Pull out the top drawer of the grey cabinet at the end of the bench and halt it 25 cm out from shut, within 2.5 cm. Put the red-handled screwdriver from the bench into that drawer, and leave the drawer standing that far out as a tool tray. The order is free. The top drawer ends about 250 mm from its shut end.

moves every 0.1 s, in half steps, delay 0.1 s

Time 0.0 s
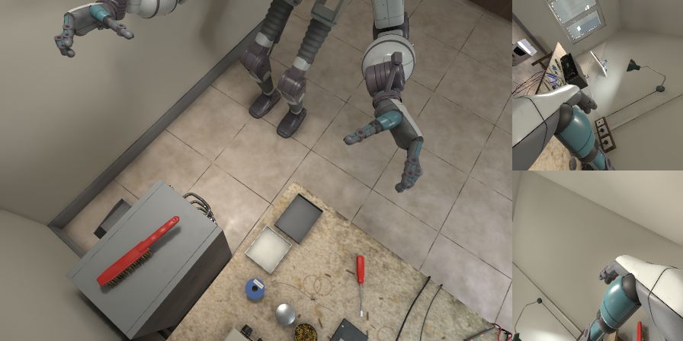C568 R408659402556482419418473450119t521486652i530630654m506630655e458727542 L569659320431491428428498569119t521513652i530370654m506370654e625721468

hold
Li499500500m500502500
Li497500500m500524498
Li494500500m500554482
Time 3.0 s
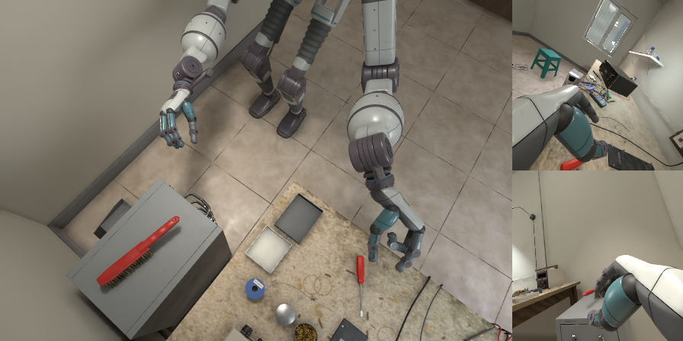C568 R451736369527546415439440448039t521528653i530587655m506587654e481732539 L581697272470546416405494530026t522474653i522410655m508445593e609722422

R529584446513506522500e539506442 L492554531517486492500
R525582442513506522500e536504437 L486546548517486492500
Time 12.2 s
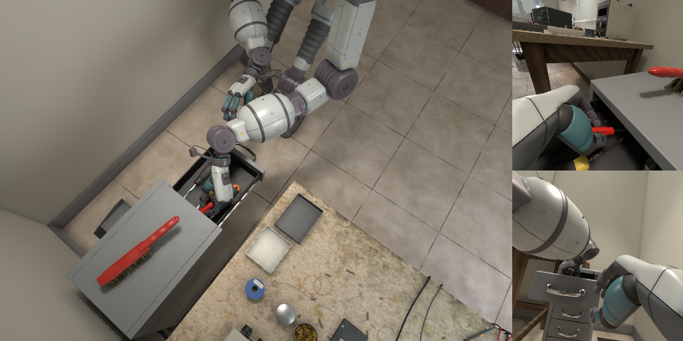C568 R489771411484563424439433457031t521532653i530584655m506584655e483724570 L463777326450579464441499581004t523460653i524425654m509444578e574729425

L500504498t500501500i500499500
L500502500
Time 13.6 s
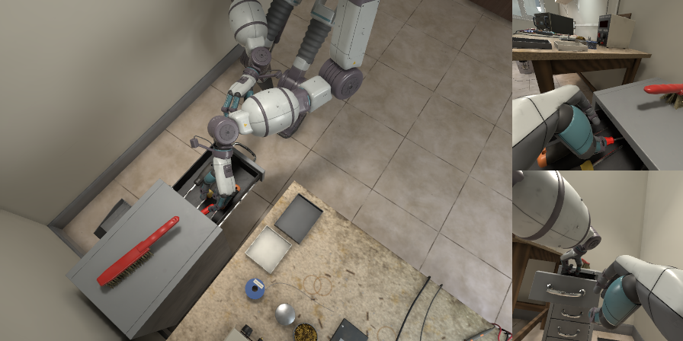C568 R489771411484563424439433457031t521532653i530584655m506584655e483724570 L466763329450579464441499581015t521467653i523417655m509446593e578729426

L520414515t500502500i500498500e518498498
L520414515t500505500i499495500e514498496
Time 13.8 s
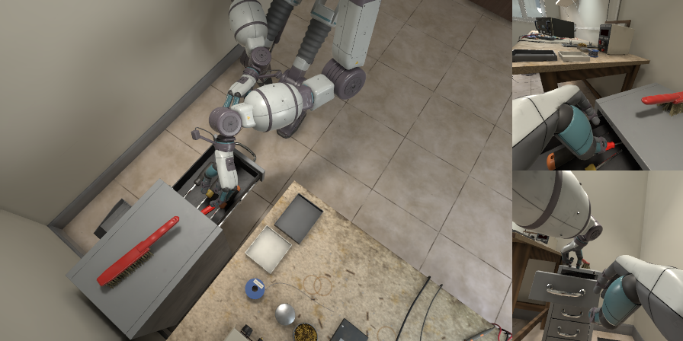C568 R489771411484563424439433457031t521532653i530584655m506584655e483724570 L468756331450579464441499581016t521468653i523416655m509446593e580729426

L520416515t500507500i499493500e511498494
L520422515t500510500i499490500e507498495
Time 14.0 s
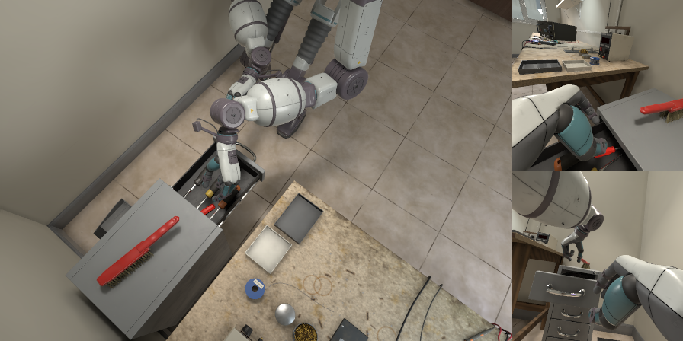C568 R489771411484563424439433457031t521532653i530584655m506584655e483724570 L471745333450579464441499581021t521471653i523413655m509446593e582729425

R500500500 L518430514t500508500i499492500e505498493
L512448511
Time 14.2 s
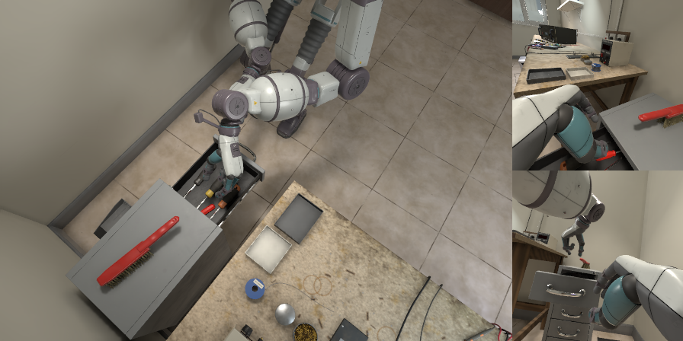C568 R489771411484563424439433457031t521532653i530584655m506584655e483724570 L473739334450579464441499581027t521475653i522408655m509446593e583728425

L507466505
L504484501t500501500
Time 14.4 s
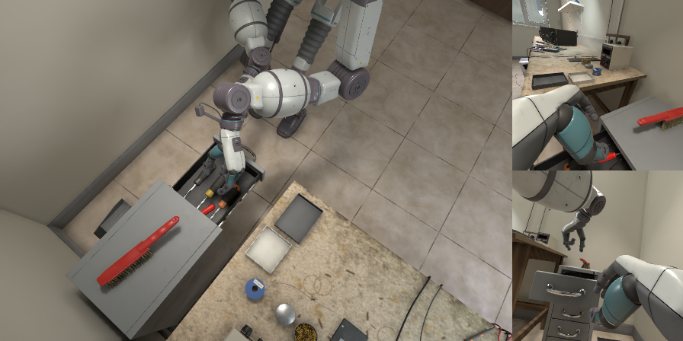C568 R489771411484563424439433457031t521532653i530584655m506584655e483724570 L474732336450579464441499581034t521479653i522404655m509446593e583728424

hold
hold
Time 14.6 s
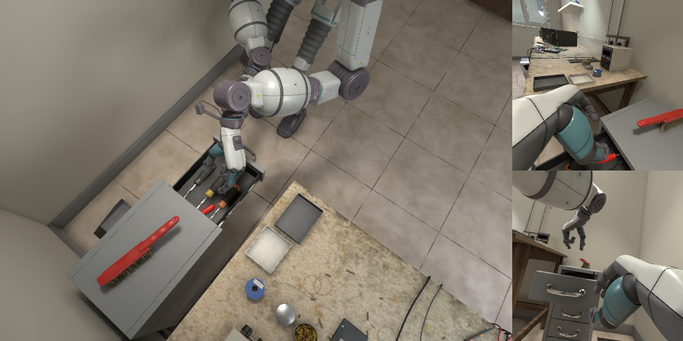C568 R489771411484563424439433457031t521532653i530584655m506584655e483724570 L475730336450579464441499581034t521480653i522404655m509446593e583728424

hold
hold
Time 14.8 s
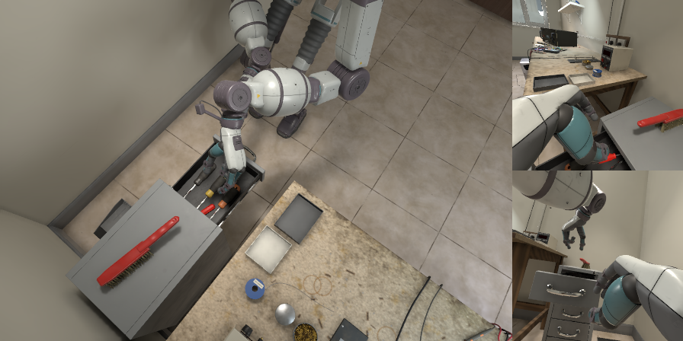C568 R489771411484563424439433457031t521532653i530584655m506584655e483724570 L475730336450579464441499581034t521480653i522404655m509446593e583728424

hold
hold
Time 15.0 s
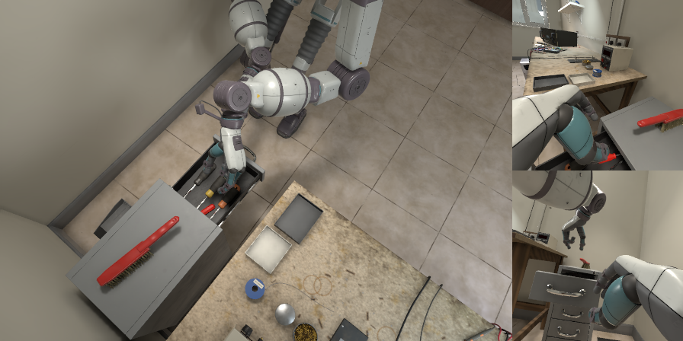C568 R489771411484563424439433457031t521532653i530584655m506584655e483724570 L475730336450579464441499581034t521480653i522404655m509446593e583728424

hold
hold
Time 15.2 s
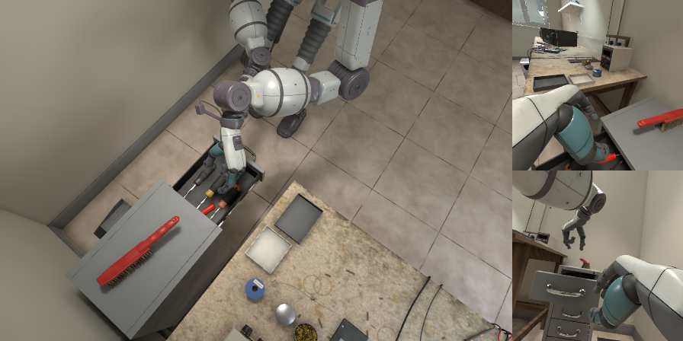C568 R489771411484563424439433457031t521532653i530584655m506584655e483724570 L475731336450579464441499581034t521480653i522404655m509446593e583728424

hold
hold
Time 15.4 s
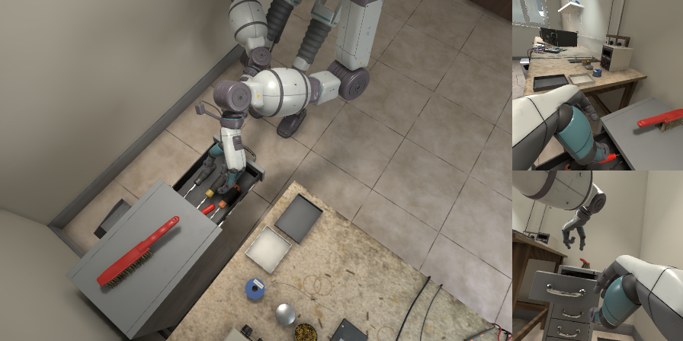C568 R489771411484563424439433457031t521532653i530584655m506584655e483724570 L475731336450579464441499581034t521480653i522404655m509446593e583728424

done
